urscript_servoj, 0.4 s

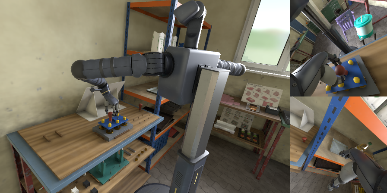R joints 99 107 -91 129 -100 62 -158, 391 -430 381, 0 0 -100, 100 5 0, 96, tips 15 -12 123, 21 106 124, 4 106 125, -13 107 122, -28 104 102. L joints 73 52 -102 93 112 -82 -118, 392 260 154, 1 2 -100, 89 45 1, 38, tips 15 -20 125, 24 -73 126, 6 -74 125, -10 -40 63, -22 -40 57. Torso joints 866. Base. Camera -451 681 632, 72 -61 -33, -61 -79 12
servoj([1.7339, 1.8676, -1.5965, 2.2458, -1.7516, 1.0903, -2.7637]) # right
rq_move(0) # right
set_thumb([0.015, -0.012, 0.123]) # right
set_index([0.021, 0.106, 0.124]) # right
set_middle([0.004, 0.106, 0.125]) # right
set_ring([-0.013, 0.107, 0.122]) # right
set_little([-0.028, 0.104, 0.102]) # right
servoj([1.2816, 0.9104, -1.7774, 1.6262, 1.9503, -1.4248, -2.0653]) # left
rq_move(153) # left
set_thumb([0.015, -0.020, 0.125]) # left
set_index([0.024, -0.073, 0.126]) # left
set_middle([0.006, -0.074, 0.125]) # left
set_ring([-0.010, -0.040, 0.063]) # left
set_little([-0.022, -0.040, 0.057]) # left
set_torso([0.866])
set_base([0.000, 0.000, 0.0000])

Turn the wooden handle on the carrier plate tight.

servoj([1.7333, 1.8684, -1.5977, 2.2466, -1.7535, 1.0888, -2.7637]) # right
servoj([1.1966, 1.1489, -1.7217, 1.7783, 2.0107, -0.9749, -1.5206]) # left
rq_move(152) # left
set_index([0.023, -0.074, 0.126]) # left
set_middle([0.006, -0.073, 0.125]) # left
set_ring([-0.010, -0.040, 0.066]) # left
set_little([-0.022, -0.040, 0.058]) # left
set_torso([0.867])
set_base([0.000, 0.000, 0.0001])
